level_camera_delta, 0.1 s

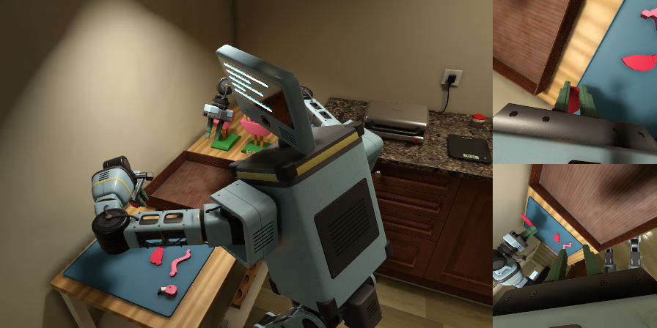R -163 692 1218, -29 86 -42, 78 47 42, 30. L -426 854 1016, 18 95 26, -15 29 -94, 18. Base. Camera 1010, -2 56 83, 100 3 0

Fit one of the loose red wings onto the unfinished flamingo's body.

R492498496500482518500 L534481506515533504482 B500500500
